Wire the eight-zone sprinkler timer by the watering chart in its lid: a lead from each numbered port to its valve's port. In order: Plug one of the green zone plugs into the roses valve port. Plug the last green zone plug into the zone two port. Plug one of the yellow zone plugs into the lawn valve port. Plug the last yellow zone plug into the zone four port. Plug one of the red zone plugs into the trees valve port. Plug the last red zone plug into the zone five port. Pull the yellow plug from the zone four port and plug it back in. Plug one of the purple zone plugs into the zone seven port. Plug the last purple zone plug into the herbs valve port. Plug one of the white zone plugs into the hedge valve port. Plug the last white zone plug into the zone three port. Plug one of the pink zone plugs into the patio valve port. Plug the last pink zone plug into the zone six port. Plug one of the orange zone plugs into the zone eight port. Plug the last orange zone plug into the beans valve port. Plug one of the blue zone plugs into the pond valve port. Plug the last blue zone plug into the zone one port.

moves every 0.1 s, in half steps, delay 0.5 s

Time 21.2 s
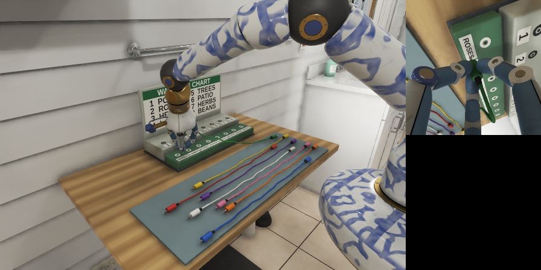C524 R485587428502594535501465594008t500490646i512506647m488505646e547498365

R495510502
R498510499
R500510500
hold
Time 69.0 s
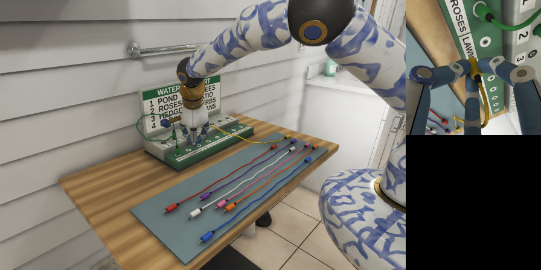C524 R494587436500593536502464593009t500488646i513507647m490504646e548497360

R483502518
R490506511
R496508505
R500510500
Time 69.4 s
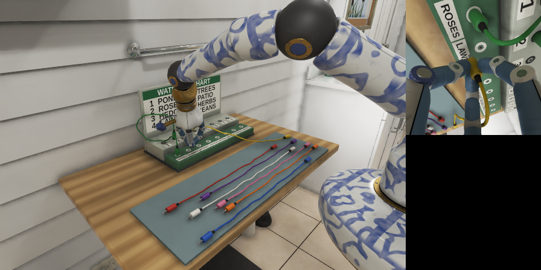C524 R492589439507593536499464593009t500488646i513507647m490504646e544504364

R500510500
hold
hold
hold
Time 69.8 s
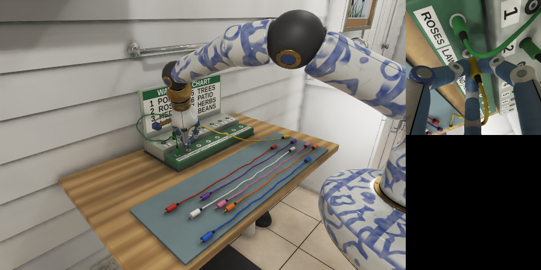C524 R489590442507593536499464593009t500488646i513507647m490504646e542507367

R500510500t500516492i478488486m522489485
R500518500t500522487i471484478m529485477
R500522500i470483477m529485476
R499522502t500521487
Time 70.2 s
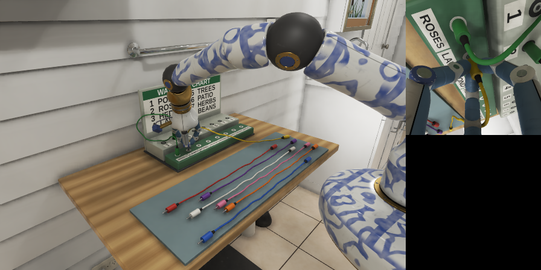C524 R489592442507593536499464593009t500488646i513507647m490504646e541508367

R499528502
R499530502t500519488
R499530502
hold
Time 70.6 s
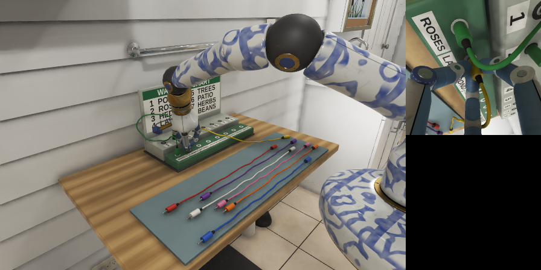C524 R488593442507593536499464593007t500490645i512508646m491504646e541509367

hold
hold
hold
R499506504
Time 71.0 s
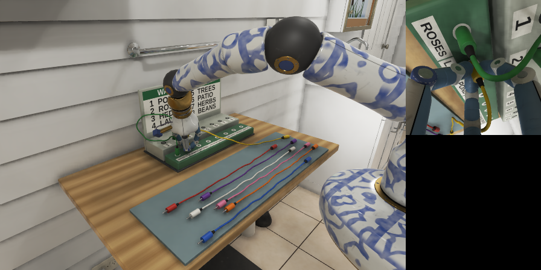C524 R488595442507593536499464593007t500491644i511509646m490503646e541510367

R499496504t500514492i478485485m524489484
R499494504t500505498i492494496m509496496
R499494502t500500499i500501500m500501500
Rt500500499i501501500m500502500
Rt500500498i501502499m499502499
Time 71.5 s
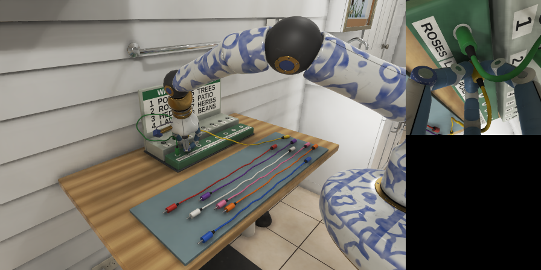C524 R488595442507593536499463593006t500492644i511510646m490503646e541510367

Rt500500499i501502499m499502499
Rt500495500i505503500m495505499
Rt500490501i507502500m492508499
Rt500489502i506500501m493507501
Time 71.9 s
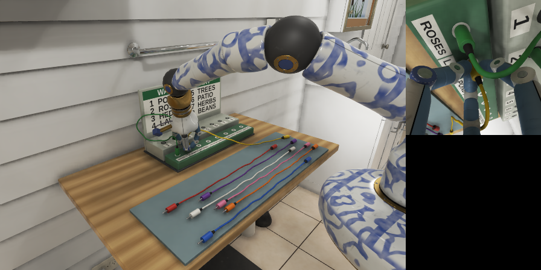C524 R488594442507593536499464593009t500489645i512509647m488502647e541509368

R502500501t500494502m496504501
hold
hold
hold
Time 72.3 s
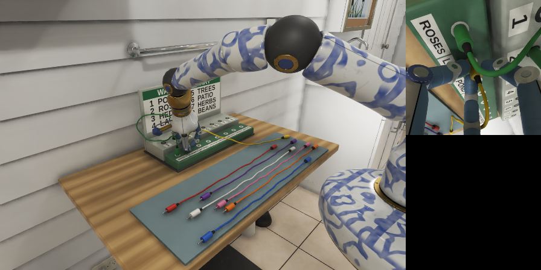C524 R488594442507593536499464593015t500487644i514512646m486505646e541509368

R500478500t500496501i502501500m498501500
R500454500
R504438493t500497500
R510436482
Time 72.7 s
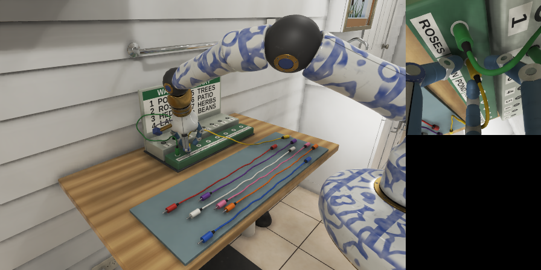C524 R488594442507593536499464593030t500478646i520512647m480511647e541509368

R524434462499498497500m500501500
R541440448498492493500t500504500i497498500m503499500
R560458466497478484500t500505500i495497500m505498500e536448464
R575480496494464475500t500505500
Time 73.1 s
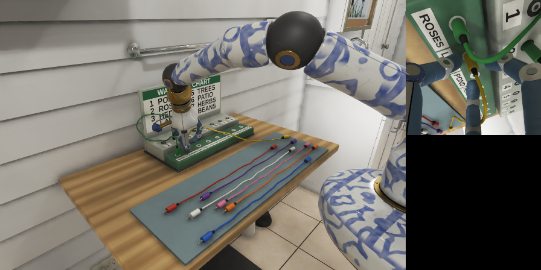C524 R489588442507593536499464593034t500475647i521512647m478512647e543505367

R581498523489456469500t500505500i496498500m504497500
R580506538488454466500t500504499i495497498m505497498
R578510544488452466500t500502500i499499500m502499500
R576512543486452466500
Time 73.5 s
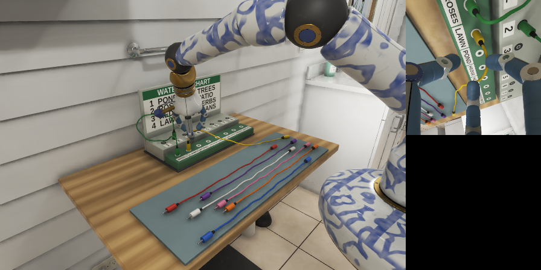C524 R493576435507593536496465593034t500475647i521512647m478512647e548496361

R578510544486452468500
R578510544484454467500
R576510543481454468500
R576512543481454468500
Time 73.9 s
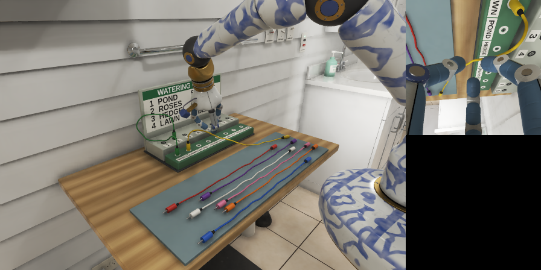C524 R510574438516593534463474589021t500481647i516509647m484509646e554489363

R576512543481454468500e510500533
R577510541479454469500e508502532
R576510543476454471500
R578510544476454471500
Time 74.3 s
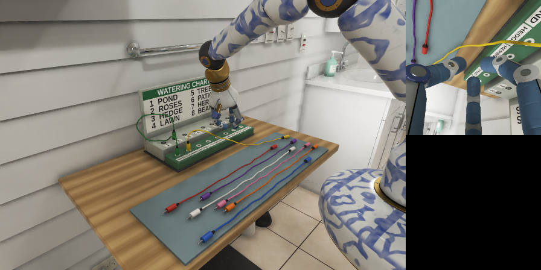C524 R528577448528591531428498569020t500482647i516509647m484509647e558486372

R578512544474456470500
R576512543474456470500
R572514542472456469500
R567520538472456471500
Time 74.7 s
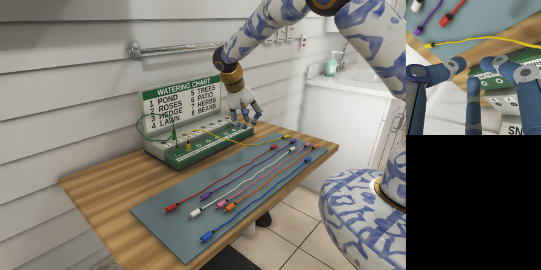C524 R542579456537588530413521544020t500482647i516509647m484509647e560486378

R548538527471458473500
R528550516472462476500
R512536508482478483500
R503514503494492494500
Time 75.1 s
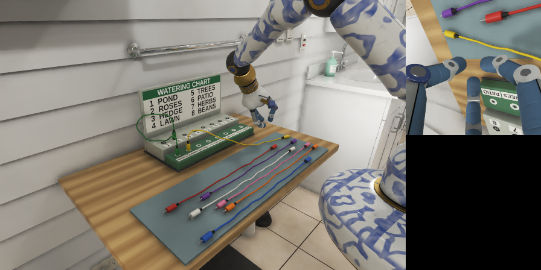C524 R559582465546585527411545509020t500482647i516509647m484509647e562486387

hold
hold
R521514507
R544530515
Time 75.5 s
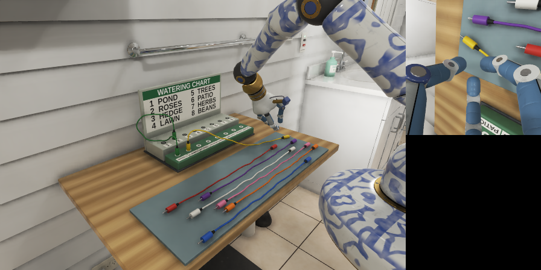C524 R570589471555580525425560473020t500482647i516509647m484509647e562491395

R554536521500498500500
R550536519
R533532514
R519530506
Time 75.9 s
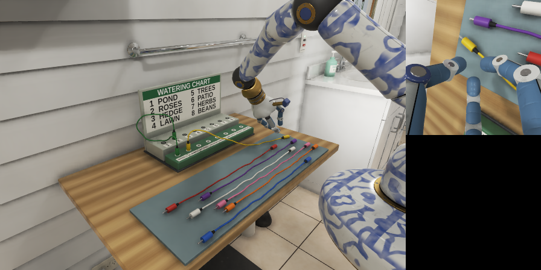C524 R570591472556579525428561469020t500482647i516509647m484509647e561493396

R506520502
R502512501
hold
hold
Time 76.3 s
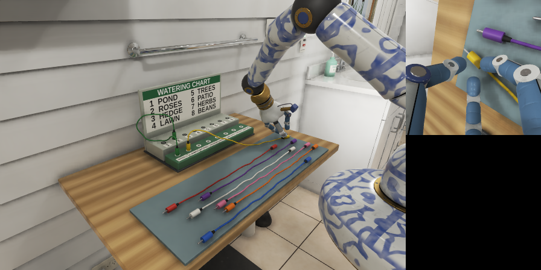C524 R580597475556579525428562468020t500482647i516509647m484509647e562495401

hold
Rt500505500i495499500m504499501
hold
Rt500505500m504499500
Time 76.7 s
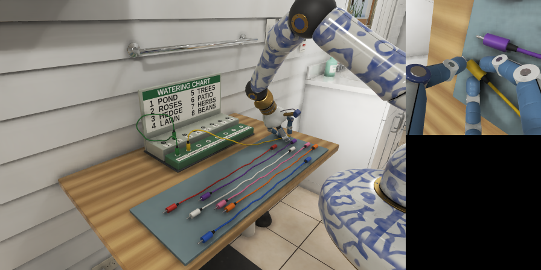C524 R582602476556579525428562468019t500482647i516508646m485508646e562497403

Rt500505500i499501500m501501500
Rt500505500
Rt500503498i495499498m506499498
Rt500503498i493497497m508497497
hold
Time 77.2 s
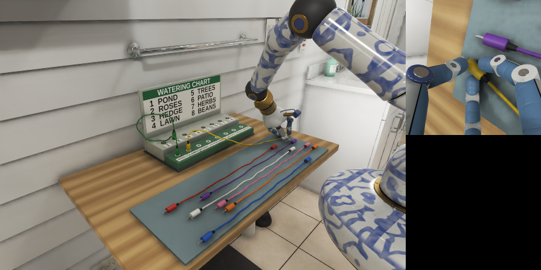C524 R582602476556579525428561468014t500485647i514506647m486506647e562497403

R500486500t500503498i493497497
R500456500i493498497m506498497e508476482
R489434496502496501500m507498497
R465432492505492504500t500501500
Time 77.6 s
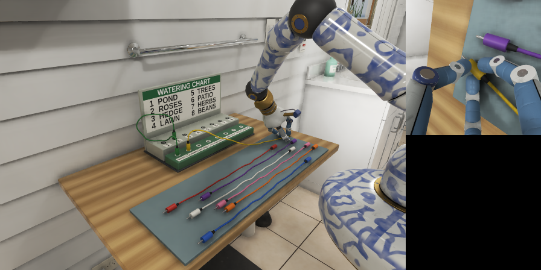C524 R582602476556579525428562468011t500488647i513506646m487506647e562497403

R441448488507486504500
R419468485509480503500i493499497m507499497
R405482480511476504500
R400488478511476504500
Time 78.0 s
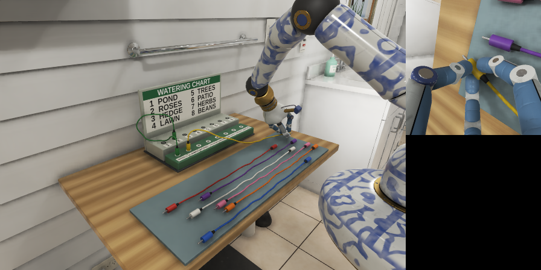C524 R582596477556579525428561468009t500490645i513506646m488505646e562495401

R401488481511476504500
R401490481514476503500
R412500487512480502500m507499497
R429520497508486501500i492500497
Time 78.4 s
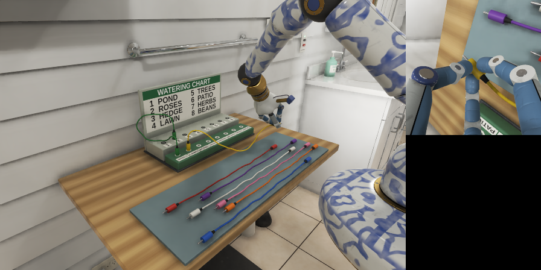C524 R568587474550579536430561463009t500490646i513506646m488505646e563488393

R456526506504492501500t500500499
R481516506502496501500
R497504501t500499500
hold
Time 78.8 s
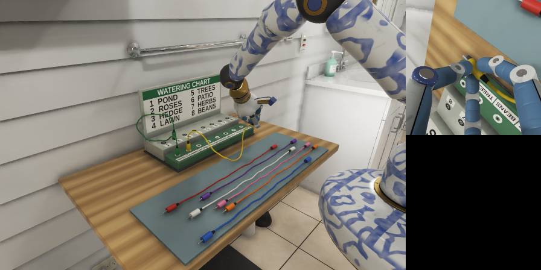C524 R547585470541576551436564457009t500490646i513506646m488506646e559489384

Ri492499497m508499497
R500502500504498506500
R502508501514498515500
R502512501521496520500t500502499i494497497m506498497
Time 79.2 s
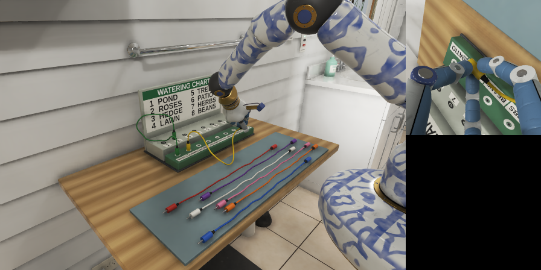C524 R539588471538574555438565456009t500490645i513507646m488506647e554494383

R502514501522496522500e480508449
R503516499522496522500
R503514499521496524500t500501500i493498497
R502514501521496524500
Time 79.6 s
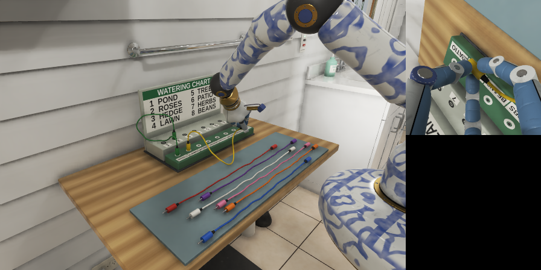C524 R539589471536574557436564457010t500489645i513507647m488506647e554493382

R504516501522496522500
R501512503518496517500i492499497
R497508501509498510500
R497506503
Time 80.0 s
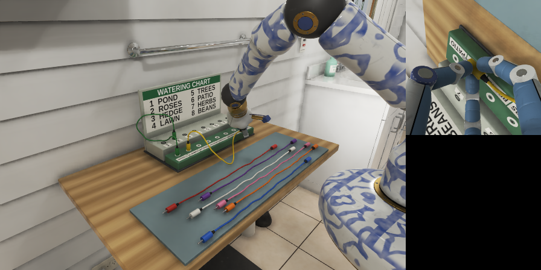C524 R539592471522569569428559464009t500490645i513506646m488505646e550495373

R499508504i493499497
R499506504
hold
R497500501501504496500i496500499m503499499
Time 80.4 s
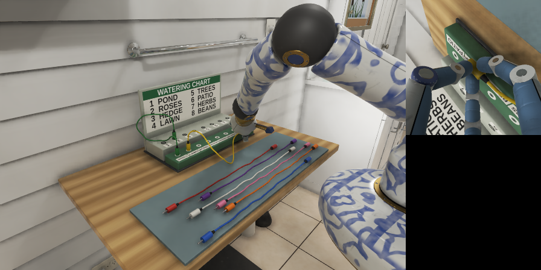C524 R538594472510562578420552469009t500490645i513506646m488505646e543505360

R496502501508514488500i499500500m501500500
R493506502512520483500t500499500i501501500m499501500
R494506500515522482500t500498500i501501500m499501500
R496506501517522482500t500498500i501501500m499502500
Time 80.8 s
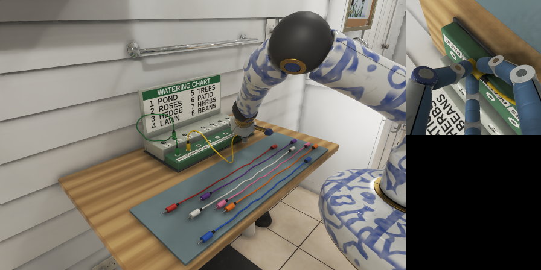C524 R538596472510561578420552470009t500490645i513506646m488505646e541508359

R493506502518522483500i501501500m499501500
R493506502518522483500t500499500
R495506502518520483500
R497506501515514486500
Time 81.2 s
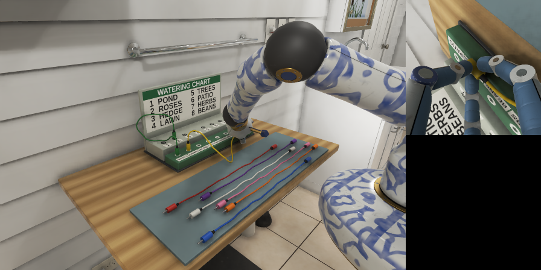C524 R537596473523555580422560481011t500490645i514506647m487505647e540511359

R498502499509508492500
R500500500
Ri499500500
hold
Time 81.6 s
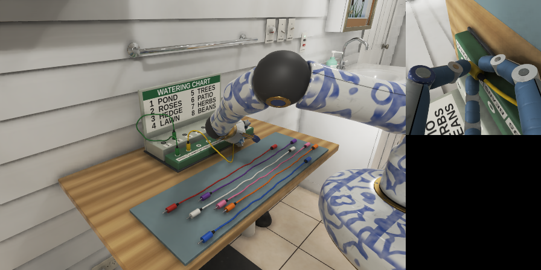C524 R537597473542541581429570501014t500488645i516507647m485507647e536522360

hold
hold
Rt500498501i494498500m505499500
hold
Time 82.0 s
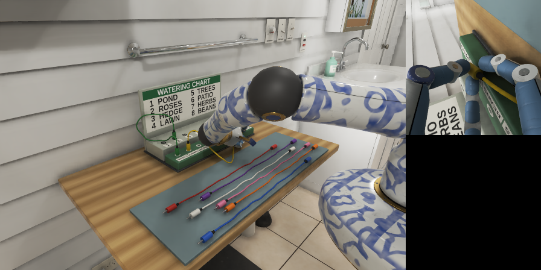C524 R536597473548534581433573509015t500487645i516507647m485507647e534529361

Rt500498501i498500499m505498500
Rt500504499i493497496m506498497
Rt500509496i488494493m511495493
Rt500512495i484492491m515492491
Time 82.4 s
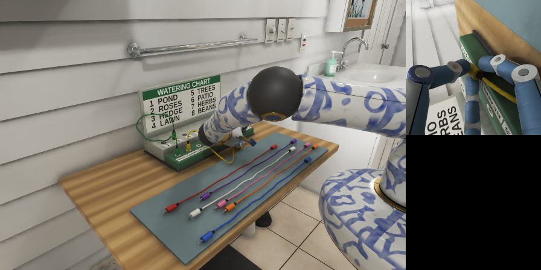C524 R536597473548534581433573509014t500487645i515507647m485507647e534529361

R503494497
R510482491
R510462482498498506500
R506440477493498514500
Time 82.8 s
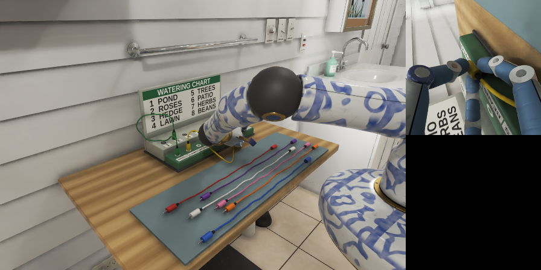C524 R536597473548534581433573509011t500486646i513506647m488506647e534529361

R499420472485498525500
R493402472478498535500
R487394470476496540500
R487390470475498542500
